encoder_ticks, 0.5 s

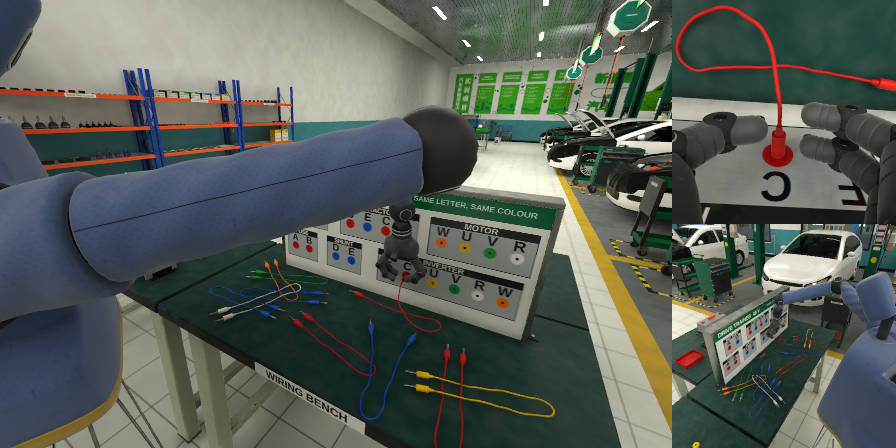R joints 104 21 -116 82 -62 8 37, 941 -73 123, 18 8 -98, -42 91 0, 26, tips 0 -25 158, 15 23 160, -15 25 160. Torso joints 718. Base. Camera 257 -688 642, 53 78 -34, 83 -56 1
3233,2290,727,2981,1348,2145,2472,26,0,-25,158,15,23,160,-15,25,160,718,0,0,2048

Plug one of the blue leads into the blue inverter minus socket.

3265,2385,703,3180,1383,2116,2345,24,0,-24,158,15,22,160,-15,23,160,718,0,0,2048
